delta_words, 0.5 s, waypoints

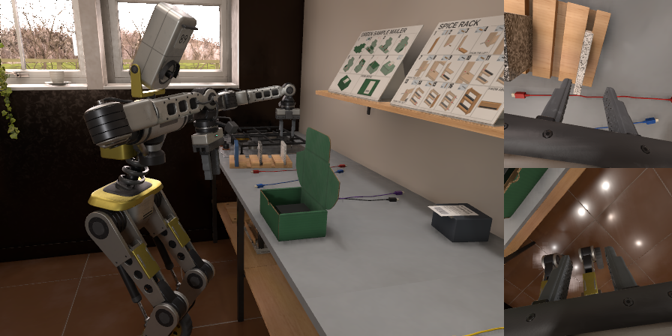R -110 319 1038, 10 99 -3, -30 0 -95, 45. L 172 354 1806, 0 100 0, 100 0 6, 44. Base. Camera 511, 0 28 96, 100 -1 0

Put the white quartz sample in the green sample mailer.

R left 1 near 1 tipaway 0 L right 1 near 3 tipaway 0 B500500512
